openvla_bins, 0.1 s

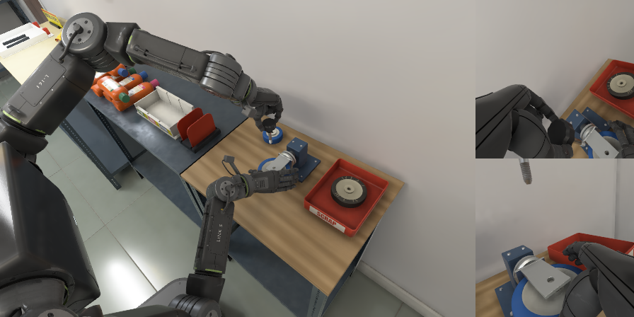R 110 37 827, 35 -20 92, 93 -1 -36, 81, tips 13 -31 89, 18 107 92, 3 108 93, -10 108 91, -25 103 72. L 79 -88 679, 15 64 75, -82 51 -27, 20, tips 12 -17 104, 13 -60 105, 5 -38 53, -8 -36 47, -19 -35 43. Base. Camera 741, -15 -64 -75

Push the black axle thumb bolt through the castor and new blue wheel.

128 128 128 128 128 128 254 128 128 128 128 128 128 128 128 128 128 128 128 128 128 128 129 130 131 127 125 125 14 128 128 128 128 128 128 128 128 128 128 128 128 128 128 128 128 128 128
